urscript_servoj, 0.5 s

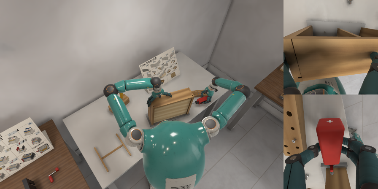R joints 110 83 -126 86 130 -55 170, 464 -421 59, -5 22 -97, -98 -21 1, 35, tips 0 -26 145, 12 26 146, -12 26 146. L joints 117 52 -74 116 -73 79 10, 376 11 262, 3 -17 -98, 17 -97 18, 126, tips 0 93 133, 12 -92 135, -12 -91 135. Torso joints 450. Base. Camera -394 236 1403, 59 -7 -80, -14 -99 -2
servoj([1.9123, 1.4555, -2.1981, 1.5010, 2.2705, -0.9555, 2.9659]) # right
rq_move(185) # right
set_thumb([0.000, -0.026, 0.145]) # right
set_index([0.012, 0.026, 0.146]) # right
set_middle([-0.012, 0.026, 0.146]) # right
servoj([2.0352, 0.9116, -1.2852, 2.0330, -1.2735, 1.3826, 0.1826]) # left
rq_move(0) # left
set_thumb([0.000, 0.093, 0.133]) # left
set_index([0.012, -0.092, 0.135]) # left
set_middle([-0.012, -0.091, 0.135]) # left
set_torso([0.450])
set_base([0.000, 0.000, 0.0000])

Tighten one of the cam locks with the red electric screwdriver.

servoj([1.9162, 1.4570, -2.1981, 1.5100, 2.2667, -0.9526, 2.9740]) # right
rq_move(215) # right
set_thumb([0.000, 0.016, 0.122]) # right
set_index([0.012, -0.011, 0.128]) # right
set_middle([-0.012, -0.011, 0.128]) # right
servoj([2.0456, 0.8801, -1.3104, 2.0110, -1.2681, 1.4198, 0.1871]) # left
set_thumb([0.000, 0.073, 0.143]) # left
set_index([0.012, -0.090, 0.136]) # left
set_middle([-0.012, -0.090, 0.136]) # left
set_base([0.000, 0.000, 0.0003])
